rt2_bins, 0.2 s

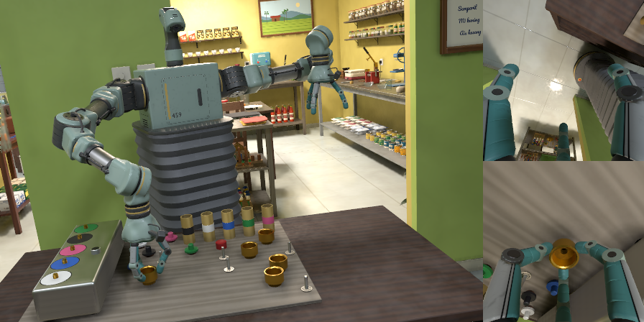R 584 -319 48, 0 0 -100, -22 -98 0, 41, tips 0 -28 146, 25 15 146, -25 14 146. L 305 440 338, 0 -1 -100, 53 -85 0, 142, tips 0 82 147, 71 -41 147, -71 -41 147. Base. Camera 1654 -521 561, -88 41 -23, 44 89 -10

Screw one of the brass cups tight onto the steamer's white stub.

0 128 121 156 128 128 150 210 128 131 127 124 126 126 132 126 126 128 128 128 128 128 128 0 128 128 128 128 128 128 128 128 128 128 128 128
